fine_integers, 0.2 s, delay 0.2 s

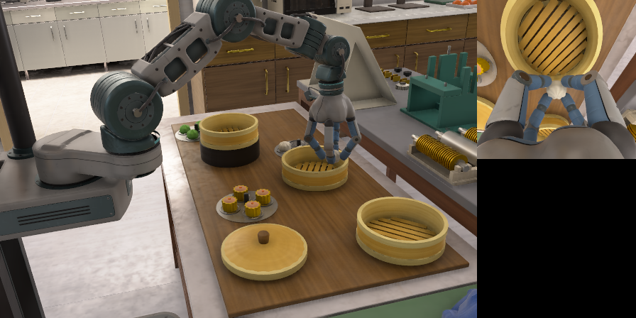R 682 23 819, 4 -5 -100, 84 -54 6, 33, tips 0 -26 157, 25 0 157, 0 26 157, -26 0 157. Base. Camera 215 -960 1306, 20 89 -42, 97 -24 -5
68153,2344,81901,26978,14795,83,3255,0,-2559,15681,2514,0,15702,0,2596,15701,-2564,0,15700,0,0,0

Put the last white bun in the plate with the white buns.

68651,12404,81868,27433,14453,83,1770,0,-2261,15551,1839,0,15420,0,1892,15417,-1914,0,15430,3,0,5
